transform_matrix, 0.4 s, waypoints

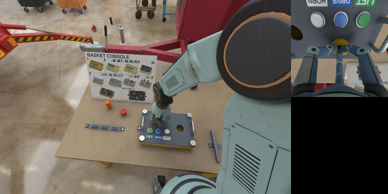R 338 168 81, 0 -1 -100, 50 87 -1, 7, tips 0 -15 143, 8 5 141, -9 5 142. Base. Camera 40 215 701, 57 6 -82, 10 -100 0
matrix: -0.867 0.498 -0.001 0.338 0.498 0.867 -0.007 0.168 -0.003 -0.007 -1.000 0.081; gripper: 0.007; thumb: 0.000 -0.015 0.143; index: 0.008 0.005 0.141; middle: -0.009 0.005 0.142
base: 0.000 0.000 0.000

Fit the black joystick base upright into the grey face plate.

matrix: -0.835 0.550 0.000 0.381 0.550 0.835 0.004 0.139 0.002 0.004 -1.000 0.117; gripper: 0.059; thumb: 0.000 -0.037 0.147; index: 0.033 0.019 0.147; middle: -0.033 0.019 0.147
